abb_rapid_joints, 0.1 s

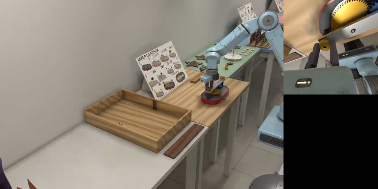R joints 7 28 31 110 -34 55 -147, 504 126 956, 0 -1 -100, -24 -97 1, 29. Torso joints 488. Base. Camera -121 1568 1702, 56 -70 -46, -79 -61 -4
MoveAbsJ [7.1,27.8,30.5,110.1,-33.9,55.2,-147.0], vmax, fine, tool0;
g_MoveTo 28.7;
Set_torso [487.6];
Set_base [0.0,0.0,0.0];

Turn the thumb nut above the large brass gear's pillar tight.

MoveAbsJ [6.9,28.0,30.3,109.7,-33.8,55.9,-146.6], vmax, fine, tool0;
g_MoveTo 19.8;
Set_base [0.0,0.2,0.0];
